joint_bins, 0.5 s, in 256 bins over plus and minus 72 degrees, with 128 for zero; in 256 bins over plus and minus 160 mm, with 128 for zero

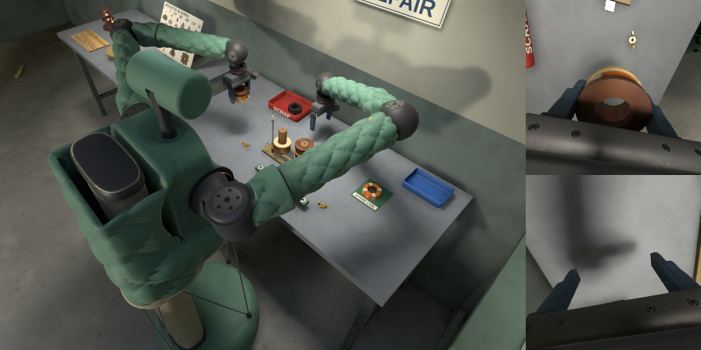R joints 104 18 -114 91 -77 70 -23, 805 54 90, 1 1 -100, -100 -2 -1, 104. L joints 118 69 -110 134 101 -88 -26, 545 312 222, 0 0 -100, -100 -2 0, 77. Torso joints 602. Base. Camera -223 -705 1092, 45 51 -74, 74 -67 -1

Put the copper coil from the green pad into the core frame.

132 149 123 146 123 126 125 240 128 128 128 128 128 128 128 156 127 128 128 128
